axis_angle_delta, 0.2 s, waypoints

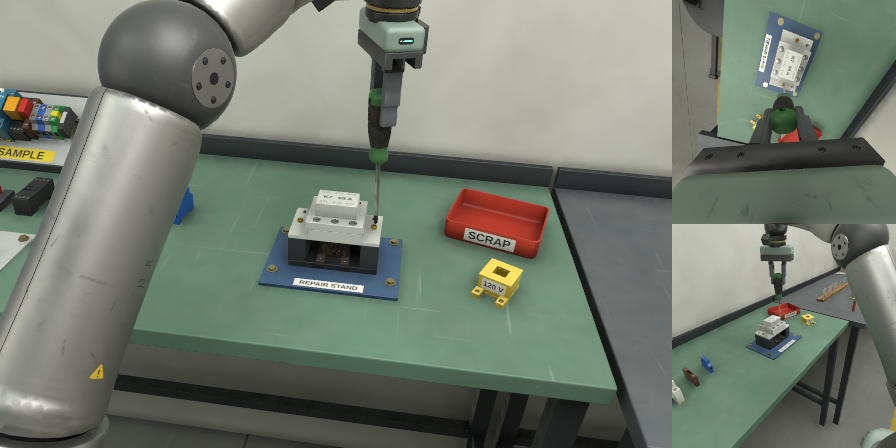R 578 -234 244, 0 0 -100, 92 39 0, 31. Camera -161 -262 535, 84 9 -54, 14 -99 4

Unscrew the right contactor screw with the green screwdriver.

position: 0.1 -0.1 0.0; rotation: 0.00 0.00 -1.00 55.1; gripper: 2.2
